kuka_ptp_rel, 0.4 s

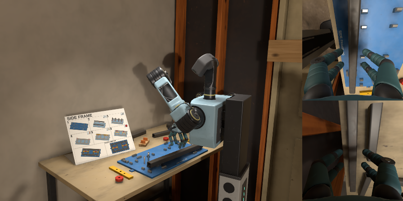R joints 114 102 -114 87 -95 89 87, 332 -615 939, 0 0 -100, 20 98 0, 44, tips 19 -30 131, 19 30 131, -19 30 132, -19 -31 131. L joints 137 -4 -118 124 -55 45 86, 248 -38 957, 0 0 -100, 97 -26 0, 44, tips 19 30 131, 19 -30 131, -19 -30 131, -19 30 131. Torso joints 704. Base. Camera -427 1378 1531, 51 -84 -19, -85 -52 1

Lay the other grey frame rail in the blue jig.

R: PTP_REL {A1 0.01, A2 0.09, A3 0.06, A4 0.15, A5 -0.06, A6 0.06, A7 0.06}
R: GRIP(44.2)
L: PTP_REL {A1 -3.01, A2 -6.85, A3 -5.75, A4 -1.51, A5 -4.90, A6 -7.37, A7 3.80}
L: GRIP(33.7)
L: SET_thumb({thumb_x 0.0, thumb_y -4.8, thumb_z -0.3})
L: SET_index({index_x 0.0, index_y 6.0, index_z -0.1})
L: SET_middle({middle_x 0.0, middle_y 6.0, middle_z -0.1})
L: SET_ring({ring_x 0.0, ring_y -5.6, ring_z -0.4})
